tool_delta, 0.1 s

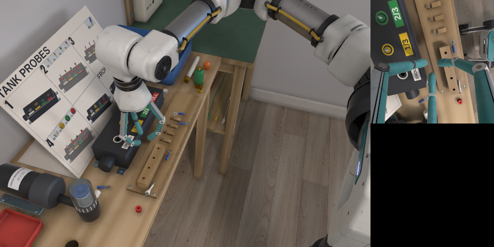R -104 649 552, 5 99 10, 46 6 -89, 23, tips 0 -18 200, 15 9 199, -16 9 199. Base. Camera 741, 1 73 68, 100 -1 0

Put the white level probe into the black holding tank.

R483548498501503442499t500500500i500500500m500500500 B500500500
